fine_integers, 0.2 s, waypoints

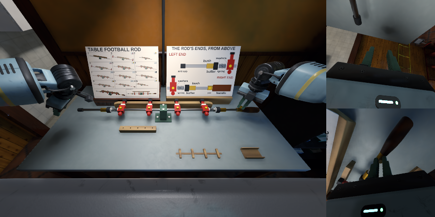R 536 -434 1005, 2 1 -100, -67 -74 -2, 11. L 451 468 1068, 0 64 -77, -100 0 0, 36. Base. Head 0 46. Camera 112 0 1429, 69 0 -72, 0 -100 0
53617,-43399,100486,-29170,11297,-218,1111,45125,46760,106841,-18181,18180,6526,3644,0,0,0,-11,8072

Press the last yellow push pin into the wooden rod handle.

53617,-43400,99686,-29171,11294,-215,0,45150,46750,106867,-18180,18178,6523,3644,-4,-7,-2,-10,8066
